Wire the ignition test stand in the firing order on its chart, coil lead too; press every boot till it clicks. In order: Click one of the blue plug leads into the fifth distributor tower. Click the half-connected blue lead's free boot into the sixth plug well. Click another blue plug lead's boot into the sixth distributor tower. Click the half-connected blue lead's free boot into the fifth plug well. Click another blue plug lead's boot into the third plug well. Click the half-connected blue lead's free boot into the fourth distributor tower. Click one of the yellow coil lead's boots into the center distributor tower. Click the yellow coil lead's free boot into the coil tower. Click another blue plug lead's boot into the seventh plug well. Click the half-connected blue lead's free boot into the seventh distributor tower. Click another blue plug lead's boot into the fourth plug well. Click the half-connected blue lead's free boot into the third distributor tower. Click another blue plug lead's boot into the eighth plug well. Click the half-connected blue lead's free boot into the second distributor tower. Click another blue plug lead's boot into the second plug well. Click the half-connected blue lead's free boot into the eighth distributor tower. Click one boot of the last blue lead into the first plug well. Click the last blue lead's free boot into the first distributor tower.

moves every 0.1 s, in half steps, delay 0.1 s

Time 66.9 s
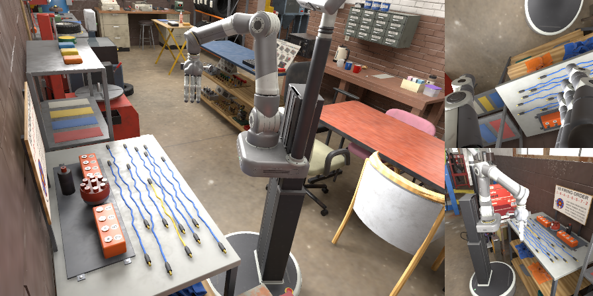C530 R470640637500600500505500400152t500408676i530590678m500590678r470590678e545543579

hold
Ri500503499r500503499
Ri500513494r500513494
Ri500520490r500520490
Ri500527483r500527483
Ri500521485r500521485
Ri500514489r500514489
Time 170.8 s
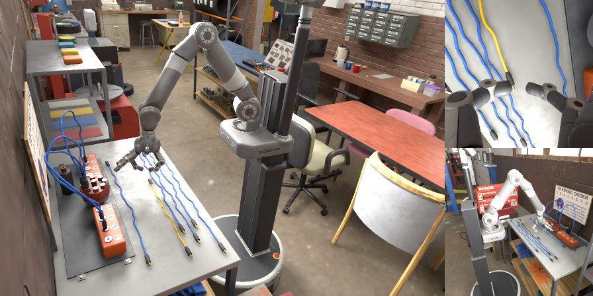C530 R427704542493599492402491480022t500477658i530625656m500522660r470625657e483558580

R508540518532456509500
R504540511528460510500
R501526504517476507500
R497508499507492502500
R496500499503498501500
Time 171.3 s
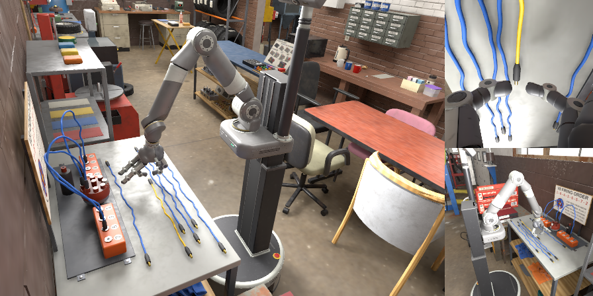C530 R428712545488599509412493453022t500477658i530625656m500522660r470625657e483561568

hold
hold
hold
hold
R504516499500502500500
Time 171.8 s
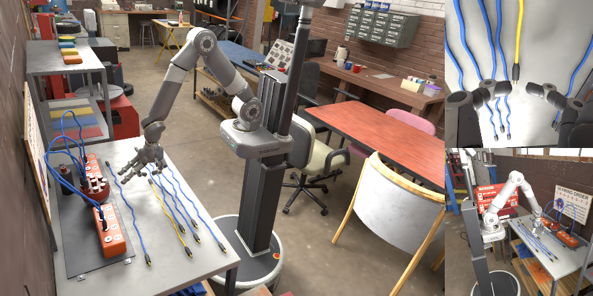C530 R428712545487599509412493452022t500477658i530625656m500522660r470625657e483561567

R505534496
R503536497498502501500
R500528500498502501500
R502524499
R497520497
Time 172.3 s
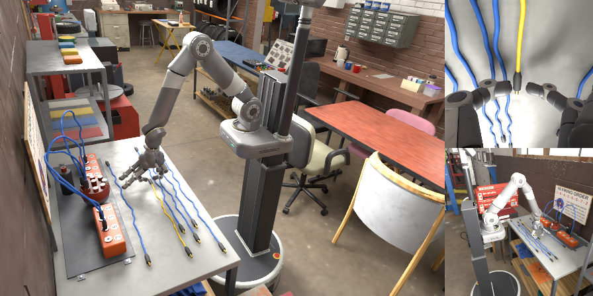C530 R429720545487599509411493454022t500477658i530625656m500522660r470625657e479566563

R489512493
R482504491
R478504490
R477508488
R477508488
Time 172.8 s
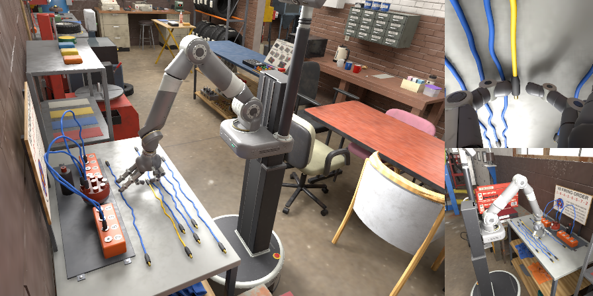C530 R424722542488599509411493454021t500477657i530625656m500522660r470625657e476569562

R479510488t500500501
R489510493
R500512500t500499502
R503512501t500499503
hold
